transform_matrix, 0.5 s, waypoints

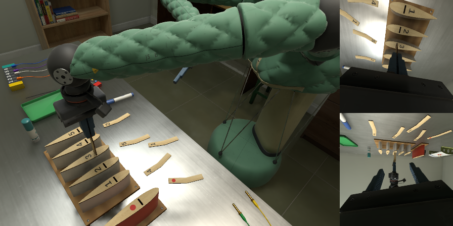R 669 359 194, 60 66 -46, -79 57 -22, 70. L 893 585 157, 0 0 -100, 81 59 0, 2. Camera 738 1005 634, -10 -71 -69, -99 8 7
right matrix: -0.118 -0.794 0.596 0.669 -0.491 0.568 0.660 0.359 -0.863 -0.215 -0.457 0.194; gripper: 0.070
left matrix: -0.587 0.809 -0.002 0.893 0.809 0.587 0.004 0.585 0.004 0.000 -1.000 0.157; gripper: 0.002

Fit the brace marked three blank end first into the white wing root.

right matrix: -0.117 -0.794 0.597 0.669 -0.490 0.569 0.660 0.359 -0.864 -0.215 -0.456 0.194
left matrix: -0.587 0.809 -0.002 0.893 0.809 0.587 0.003 0.584 0.004 0.000 -1.000 0.150; gripper: 0.000
